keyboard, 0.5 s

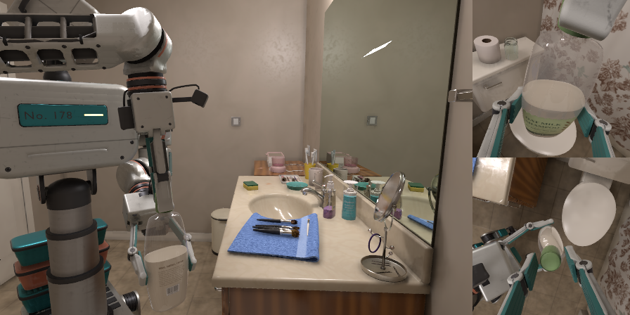R -134 143 481, 7 100 3, 40 0 -92, 45. L -131 281 482, 45 50 -74, -86 0 -52, 79. Camera 428, 0 15 99, 100 1 0

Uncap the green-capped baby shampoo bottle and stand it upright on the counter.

R> a2 s1 i7 l17 L> x9
